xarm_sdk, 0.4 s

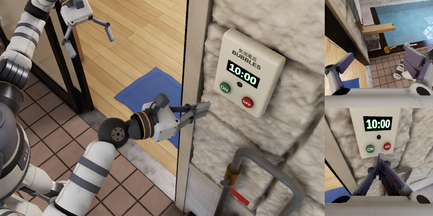R 628 -44 1197, 89 42 -20, 43 -90 0, 0. L 322 246 1132, 40 -65 -65, -85 -53 1, 120. Camera 527 -533 1854, 1 60 -80, 100 -2 -1
right.set_servo_cartesian([628.3, -43.8, 1197.0, -179.2, -78.7, 24.7])
right.set_gripper_position(0)
left.set_servo_cartesian([322.1, 246.4, 1131.5, 178.9, -49.5, -56.9])
left.set_gripper_position(850)

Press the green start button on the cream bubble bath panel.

right.set_servo_cartesian([635.1, -38.3, 1197.5, -180.4, -79.7, 25.8])
left.set_servo_cartesian([322.0, 246.3, 1131.5, 178.8, -49.6, -56.9])
